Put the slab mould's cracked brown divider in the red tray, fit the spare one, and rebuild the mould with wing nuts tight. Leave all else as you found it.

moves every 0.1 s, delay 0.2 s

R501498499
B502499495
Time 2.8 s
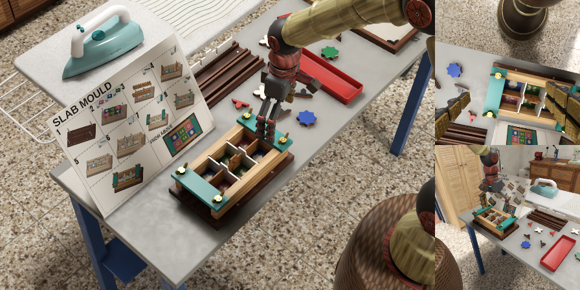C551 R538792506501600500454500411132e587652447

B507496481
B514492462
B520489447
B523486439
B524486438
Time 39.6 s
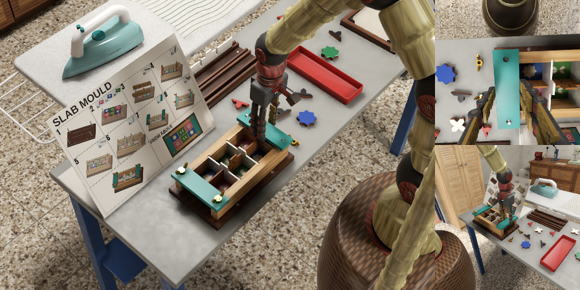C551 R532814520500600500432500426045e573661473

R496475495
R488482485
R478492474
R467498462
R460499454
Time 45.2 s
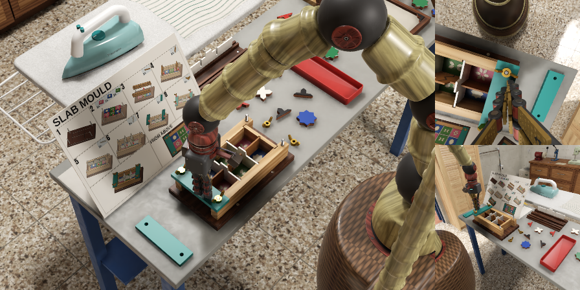C551 R493812468500600500462500408000e556661449

R502499494
R503498490
R505498487
R508498486
R513499485
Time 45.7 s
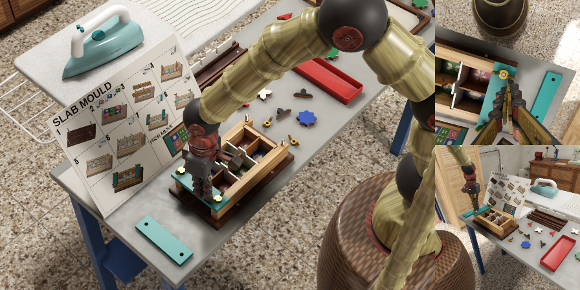C551 R493812465500600500462500408000e556661448

R518498485
R525498487
R528498494
R531499501
R527499511
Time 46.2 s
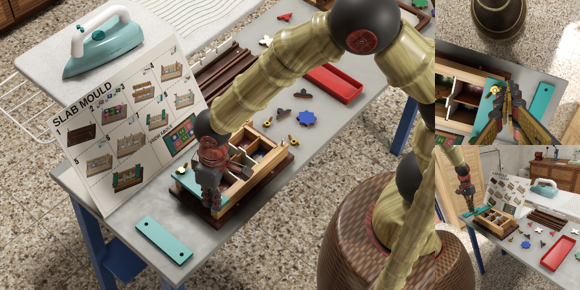C551 R501812458500600501462500408000e563658444

R519498519
R507498523
R493498526500501500500
R480499524
R471499519
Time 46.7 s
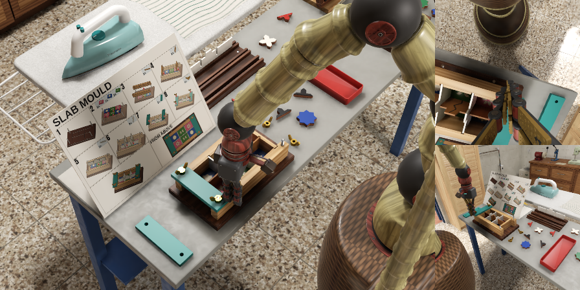C551 R511812464500600500462500408000e567657446

R467498509
R470498498
R479497487
R489497479
R500498475
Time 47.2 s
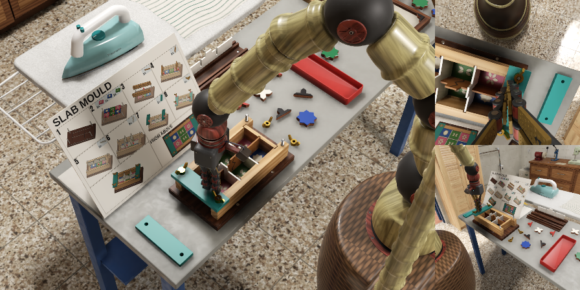C551 R495812471500600500461500408000e557661450

R511498473
R521498477
R528498484
R530498494
R531499503
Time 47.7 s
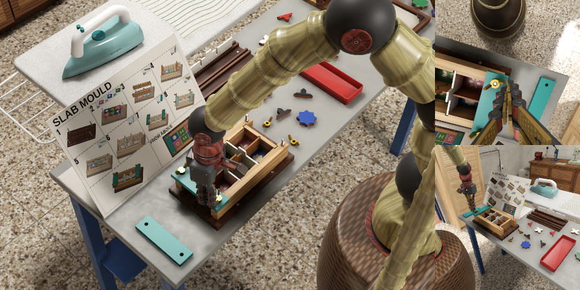C551 R498812459500600501461500408000e562658444

R527499512
R519499519500501499500
R506498523
R492498526
R479498524
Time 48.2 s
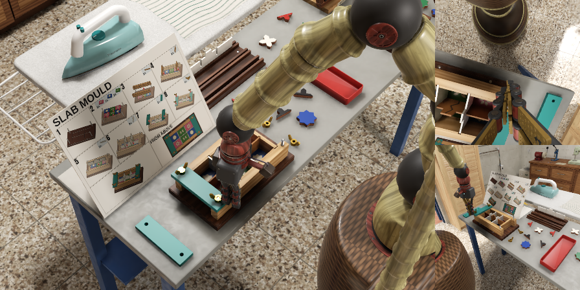C551 R510812462499600500460499408000e568656445

R470499519
R467498509
R470498497
R480497486
R490497479
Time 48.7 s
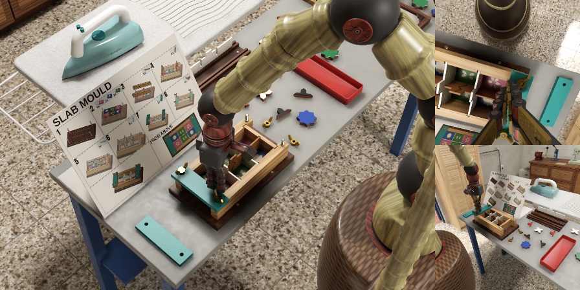C551 R497812472501600500460500408000e558661450

R502498474
R512498473
R521499478
R528498485
R530498494
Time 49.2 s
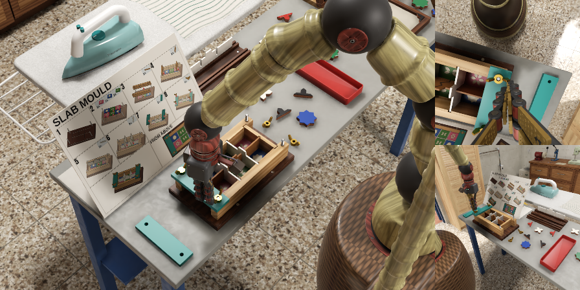C551 R495812462500600501460501408000e558660445

R531498502499501500500
R526499512
R518499520
R505499524
R492498526
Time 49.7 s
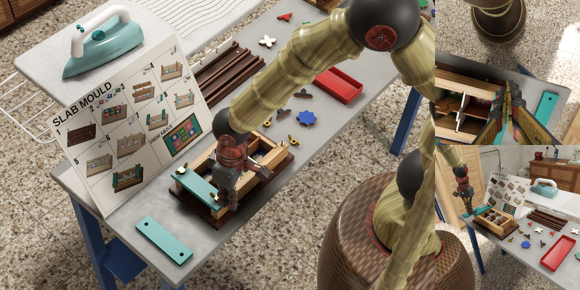C551 R509812460499600500459500409000e567656444

R479498524
R470498518
R467498508
R470498497
R480497486
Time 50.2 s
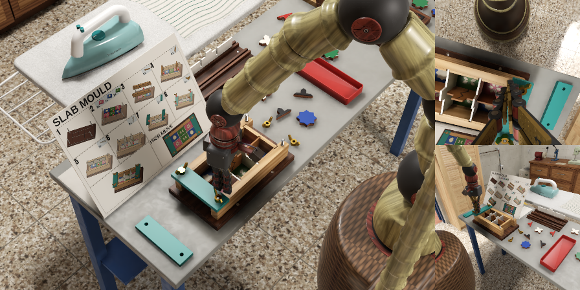C551 R503812471500600499459499409000e562659450

R490497478
R502498474
R513498473
R522499478
R528498485499501500500
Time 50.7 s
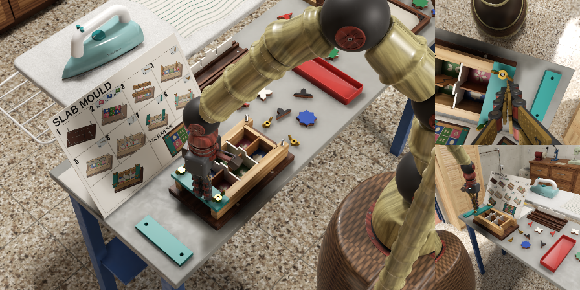C551 R493811464500600500460500409000e557660447

R530498495
R531499503
R526499512
R517498520
R504498524
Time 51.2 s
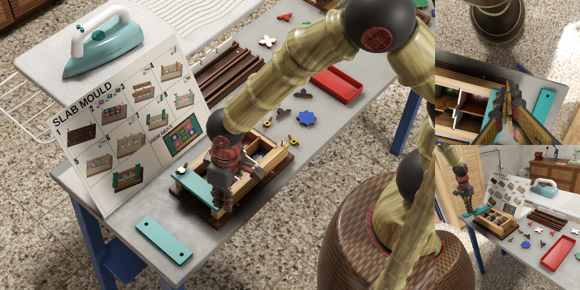C551 R506811458500600500459500409000e566657444

R491499526
R478499524
R469498518
R467498508
R472498496
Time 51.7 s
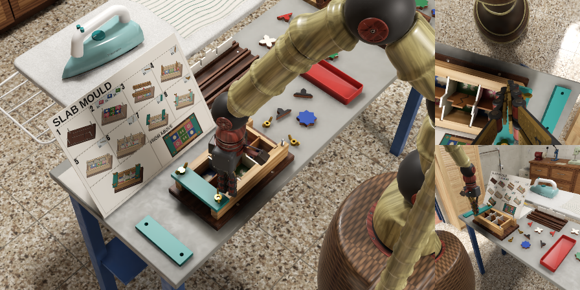C551 R504811471500600499459499409000e562659450

R481497486
R491497478
R503498474
R514498474500501501500
R517493480
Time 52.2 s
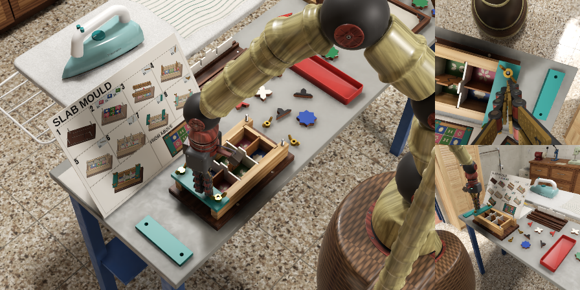C551 R493811466500600500459500409000e558660447

R510483491
R504481501499511500532
R504488506499531499500
R506496508499545499500
R507498509500550500500
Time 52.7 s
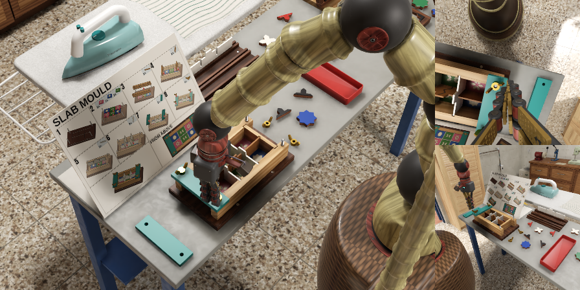C551 R498806459499600500453500412000e564657444

R508497508500551500500
R509497508500551500500
R507497506500540500500
R504498503500520500500
hold
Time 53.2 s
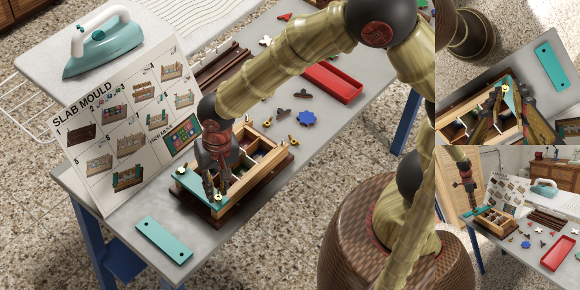C551 R501805464500600500402500480025e566656445

hold
R502506499
R502514499500500500500
R502517499
R501514500500500500468
